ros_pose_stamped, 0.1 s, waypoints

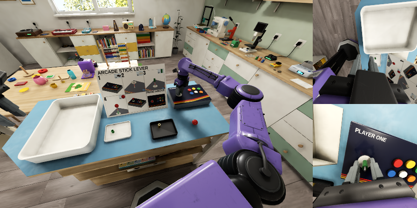R 574 -443 73, 0 0 -100, 23 -97 0, 32. L 470 268 321, 0 0 -100, 88 -48 0, 25. Head -26 47. Camera 122 -35 574, 61 -30 -73, -44 -90 0
right_pose: {position: {x: 0.5742, y: -0.4428, z: 0.0730}, orientation: {x: 0.993, y: 0.116, z: -0.001, w: 0.000}}
right_gripper: {position: 0.0324}
left_pose: {position: {x: 0.4701, y: 0.2685, z: 0.3215}, orientation: {x: -0.861, y: -0.509, z: 0.001, w: 0.001}}
left_gripper: {position: 0.0248}
head: {pan: -0.453, tilt: 0.820}

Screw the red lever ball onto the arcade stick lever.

right_pose: {position: {x: 0.5700, y: -0.4420, z: 0.1049}, orientation: {x: 0.994, y: 0.110, z: 0.000, w: -0.001}}
right_gripper: {position: 0.0354}
left_pose: {position: {x: 0.4699, y: 0.2686, z: 0.3215}, orientation: {x: -0.861, y: -0.509, z: 0.001, w: 0.001}}
head: {pan: -0.442, tilt: 0.804}
